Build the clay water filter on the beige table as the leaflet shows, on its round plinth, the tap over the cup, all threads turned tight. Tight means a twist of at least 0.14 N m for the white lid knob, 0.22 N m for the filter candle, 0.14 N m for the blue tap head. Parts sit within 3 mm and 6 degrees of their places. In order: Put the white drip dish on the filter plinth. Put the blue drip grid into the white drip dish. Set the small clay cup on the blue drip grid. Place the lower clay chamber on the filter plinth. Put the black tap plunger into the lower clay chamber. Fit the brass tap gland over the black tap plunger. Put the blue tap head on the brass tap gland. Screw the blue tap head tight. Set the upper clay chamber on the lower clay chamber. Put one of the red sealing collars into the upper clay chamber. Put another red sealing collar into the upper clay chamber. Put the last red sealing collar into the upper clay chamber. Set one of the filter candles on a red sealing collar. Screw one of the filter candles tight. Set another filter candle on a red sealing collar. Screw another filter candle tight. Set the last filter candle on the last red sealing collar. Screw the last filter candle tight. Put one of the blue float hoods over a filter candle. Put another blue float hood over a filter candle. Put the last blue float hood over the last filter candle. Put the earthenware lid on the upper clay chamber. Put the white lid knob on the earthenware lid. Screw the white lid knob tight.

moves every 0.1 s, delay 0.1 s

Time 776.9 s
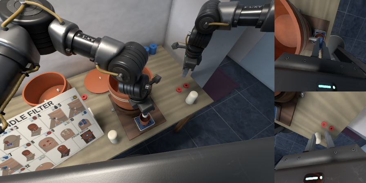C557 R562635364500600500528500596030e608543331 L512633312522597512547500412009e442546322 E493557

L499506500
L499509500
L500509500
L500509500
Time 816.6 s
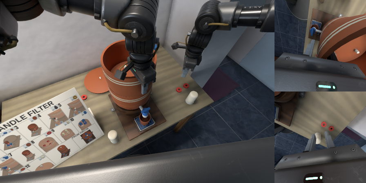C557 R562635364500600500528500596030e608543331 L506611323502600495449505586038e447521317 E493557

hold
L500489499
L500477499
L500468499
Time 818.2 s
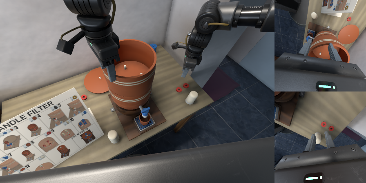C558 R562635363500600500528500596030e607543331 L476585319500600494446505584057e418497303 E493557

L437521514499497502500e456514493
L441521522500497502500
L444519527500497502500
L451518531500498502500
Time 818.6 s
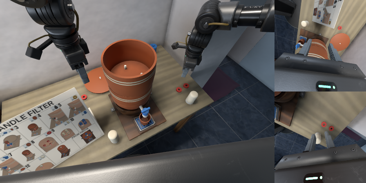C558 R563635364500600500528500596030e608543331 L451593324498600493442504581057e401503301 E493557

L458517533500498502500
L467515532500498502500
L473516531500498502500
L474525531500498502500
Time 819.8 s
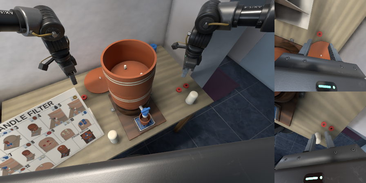C558 R562635364500600500528500596030e608543331 L418639352492599491434501575057e398538313 E493557

L501563500e513549507
L501550500501499501500
L501536500
L502519500
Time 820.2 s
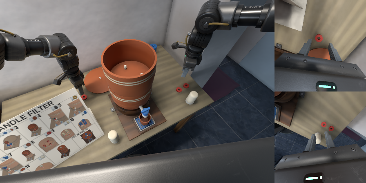C558 R563635363500600500528500596030e608543331 L418663352490599491432500573057e402557315 E493557

hold
hold
hold
hold
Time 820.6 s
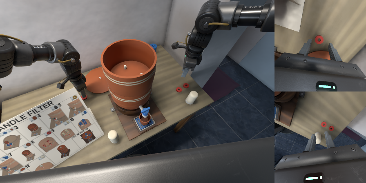C558 R563635364500600500528500596030e608543331 L418668352490599491432499573057e404561315 E493557

hold
hold
L500509500
L500517499500500499500
L501523498
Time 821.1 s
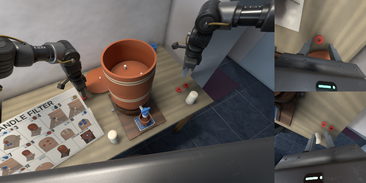C557 R562635364500600500528500596030e608543331 L418670352490599491432499573057e404562315 E493557

L501521498
L501518499
L500514499
L500508500500500500500
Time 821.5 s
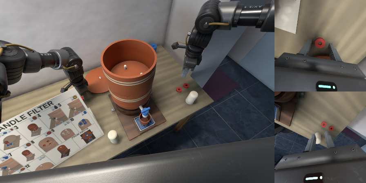C558 R562635363500600500528500596030e608543331 L419678352491599491432500573057e406568315 E493557

hold
hold
L500500500500500500476
hold
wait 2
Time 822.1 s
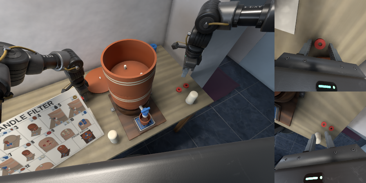C558 R562635364500600500528500596030e608543331 L419680352491599491432500573056e407570315 E493557

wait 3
L500499500500500500497
L500499500500500500497
L500500500500500500497
L500500499500500500497
hold
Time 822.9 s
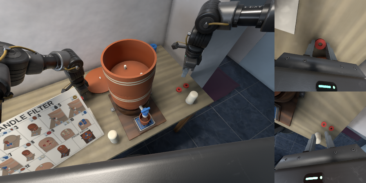C558 R562635364500600500528500596030e608543331 L419680352491599491432500573035e407570315 E493557

hold
hold
L500495500
L500488500
L500475500
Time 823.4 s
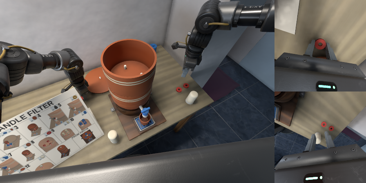C558 R562635363500600500528500596030e608543331 L419678352491599491432500573035e407570315 E493557

L500462500
L500448500500499500500
L500440500500498500500
L500436500500497500500
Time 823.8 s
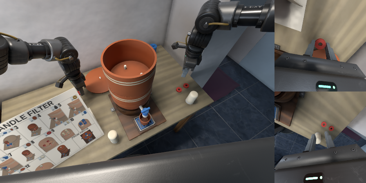C558 R563635363500600500528500596030e608543331 L419662352491599492431500573035e402559315 E493557

L500434500499496500500
L502434499499496500500
L504435499499496500500
L508436498499496500500e503452493
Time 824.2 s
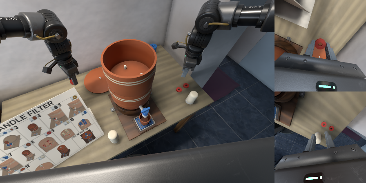C558 R562635364500600500528500596030e608543331 L419636352491599491428500569035e397541312 E493557

L513436497500496500500e510445492
L521439494500497500500e514449492
L528442492499497500500e520451491
L535447491499496500500e524457492
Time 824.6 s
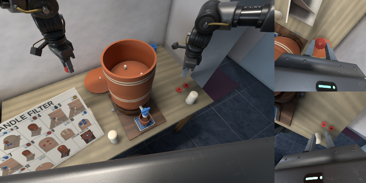C557 R562635364500600500528500596030e608543331 L425611350492599491425500566035e399522309 E493557

L540452490499496500500e530458492
L547459488500496500500e532465493
L552463487500496500500e534471495
L555469486500496500500e537475495
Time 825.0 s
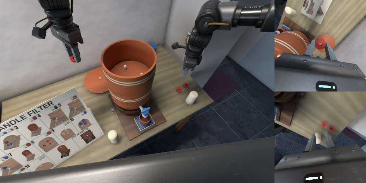C558 R562635364500600500528500596030e608543331 L442593346492599490421500561035e410505306 E493557

L558473486499496500500e540478496
L559480485499497500500e540486498
L561487485500497499500e539494501
L559503485500496499500
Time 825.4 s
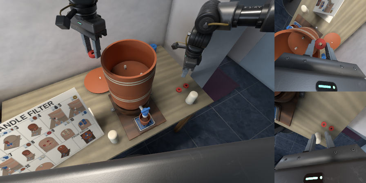C557 R562635364500600500528500596030e608543331 L465583341492599489418500557035e425497305 E493557

L554519486500496499500
L540538490499497500500
L525549494500498500500
L511546498
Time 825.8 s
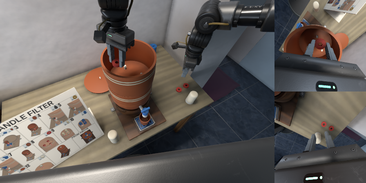C557 R562635364500600500528500596030e608543331 L484592336493599489415500553035e439502309 E493557

L503535499
L500518499
L500506499
hold
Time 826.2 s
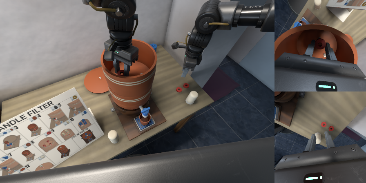C558 R563635363500600500528500596030e608543331 L486604335493599489415500553035e441511314 E493557

hold
hold
hold
hold
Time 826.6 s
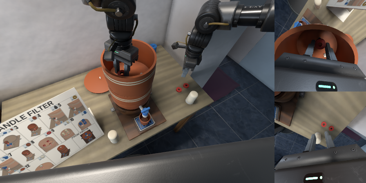C558 R562635363500600500528500596030e608543331 L486604336493599489415500553035e441511314 E493557

hold
L500507500
L500515500
L500519499
L500519499
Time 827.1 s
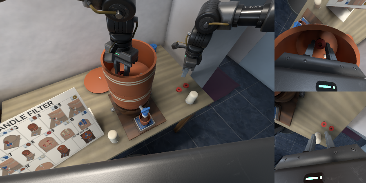C557 R562635364500600500528500596030e608543331 L486607336493599489415500553035e441513315 E493557

L500516499
L500513499
L500510500
L500509500
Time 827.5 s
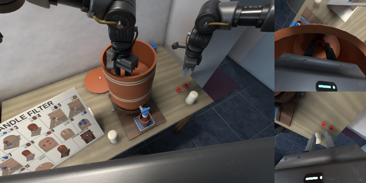C558 R562635364500600500528500596030e608543331 L486614335493599489415500553035e441518316 E493557

L500509500
L500509500
L500508500
L500508500
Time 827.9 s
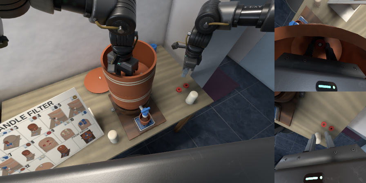C558 R562635363500600500528500596030e608543331 L486617335493599489415500553035e441520317 E493557

hold
hold
hold
L500500500500500499510
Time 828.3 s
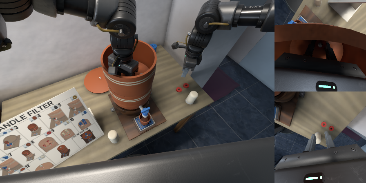C558 R562635364500600500528500596030e608543331 L487619335493599489415500553035e442522318 E493557

hold
hold
hold
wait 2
R503511503500499499500 L499487499
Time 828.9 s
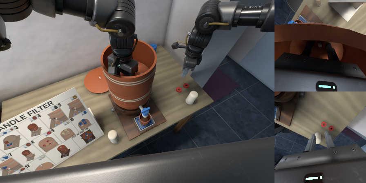C558 R562635364500600500528500596030e608543331 L487619336494599489415501553045e441522318 E493557

R507523505500496498526 L499473500
R512539507499492496500 L499456500e498467488
R513549508499488494500 L499445500501500500500
R512555507499486493500 L493439499502500499500
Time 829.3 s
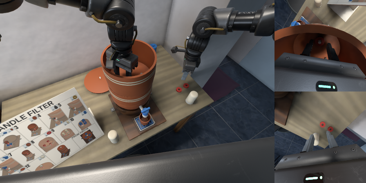C558 R565643365503600499523500597048e606548332 L486610335494599489415501553045e440515315 E493557

R509554505499486493500 L484441497503500498500
R505544502500490494500 L468452494503500498500
R501531501500494497500 L454467491502500498500
R500516500 L444488489502500499500
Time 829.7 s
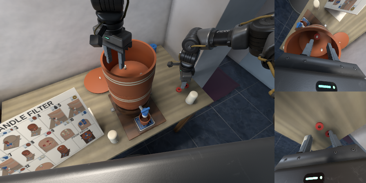C558 R569664367512599499506500600056e597560335 L480588334496600493415500553045e431500307 E493557

L441506489502500499500e441499486
L442520489502500499500e442508487
L443526489503500498500e444514487
L445529489
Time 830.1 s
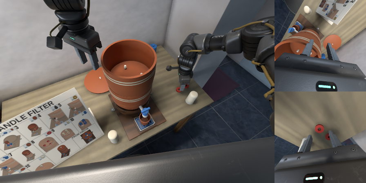C557 R569669368513599499504500600056e596563335 L458588330498600497415500553045e408499301 E493557

L448527490502500499500
L458522491
L471515494
L486508496
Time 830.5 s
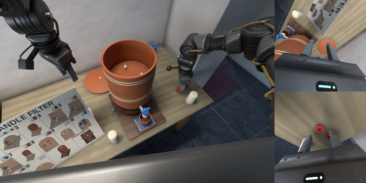C558 R569668368513599499504500600056e596563335 L438598326500600500415500553045e389506296 E493557

L496503499
R500500500
hold
hold
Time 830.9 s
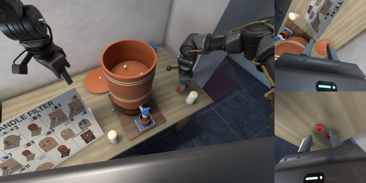C558 R569669368513599499504500600056e596563335 L434601325500600500415500553045e386508294 E493557

hold
hold
hold
R500509499
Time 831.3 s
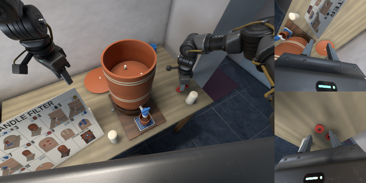C558 R569668368513599499504500600056e596563335 L434601325500600499415500553045e386508295 E493557

R500518499500500499500
R500523498
R499521499
R499517499
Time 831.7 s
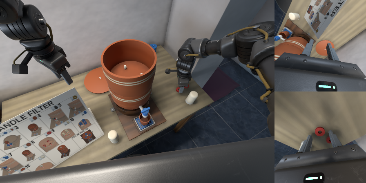C558 R569675367514599499504500600056e594567335 L434600325500600499415500553045e386508294 E493557

R500514499
R500508500
hold
hold
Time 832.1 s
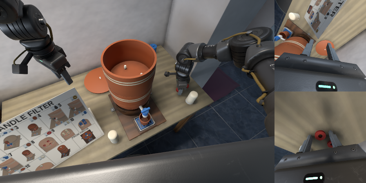C558 R569680367513599499504500600056e592571335 L434600325500600500415500553045e386508294 E493557

R500499500500500500476
hold
hold
R500500499
hold
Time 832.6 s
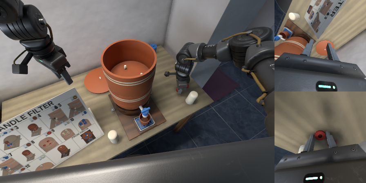C558 R569680367513599499504500600035e592571335 L434600325500600499415500553045e386508295 E493557

hold
hold
R500500500500500500496
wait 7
R500496500
R500489500
R500476500
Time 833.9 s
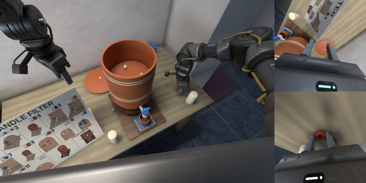C558 R569679367514599499504500600035e592570335 L434601325500600499415500553045e386508294 E493557

R500463500
R500449500
R500441500
R500437500e512456499
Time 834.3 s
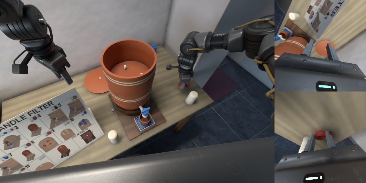C558 R569663367513599500504500600035e596561335 L434601325500600499415500553045e386508294 E493557

R500436500
R498436499e505451496
R497436499e503450494
R494437498e496446493
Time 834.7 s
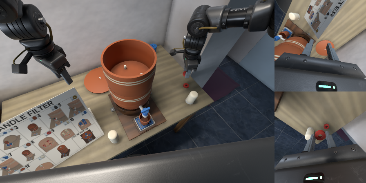C558 R568637367513599500503500600035e601543334 L434600325500600499415500553045e386508294 E493557

R489438496e492449492
R481439494e485448491
R475442491e481452491
R468446490e474452490
